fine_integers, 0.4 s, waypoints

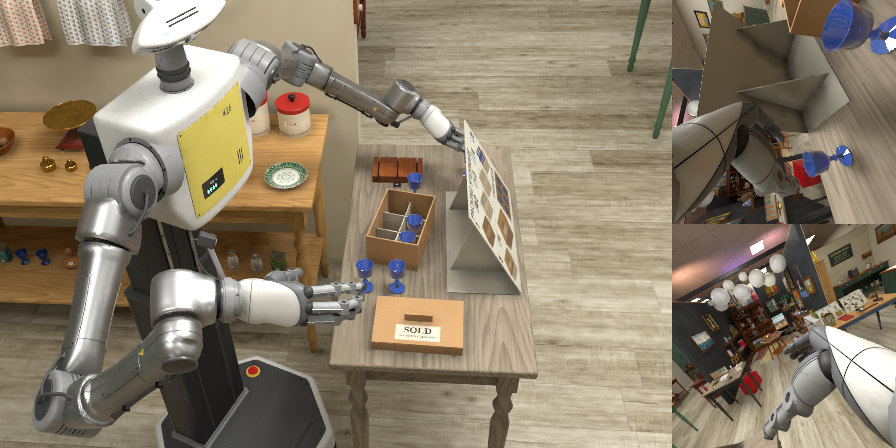R 531 -290 1411, 22 88 -43, 98 -17 14, 104, tips 9 -10 133, 25 112 135, 7 113 135, -11 113 131. L 399 774 937, 53 55 -65, -72 69 0, 40, tips 12 -12 134, 16 -90 136, 7 -47 80, -11 -43 71. Base. Camera 948 -977 2238, -37 65 -66, 89 45 -6
53054,-29046,141051,-16579,-15143,-11821,10370,876,-996,13307,2490,11223,13492,654,11267,13535,-1139,11307,13135,39897,77435,93656,-9095,21206,4189,4001,1228,-1233,13428,1584,-8979,13596,678,-4729,7997,-1105,-4334,7129,0,0,0

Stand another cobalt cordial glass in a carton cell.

53050,-29048,141051,-16568,-15143,-11831,10370,877,-993,13308,2491,11221,13493,655,11266,13535,-1140,11305,13136,42272,80244,91755,-10317,20726,4822,4000,1207,-1212,13427,1586,-8993,13596,679,-4730,8006,-1106,-4351,7086,0,1,1
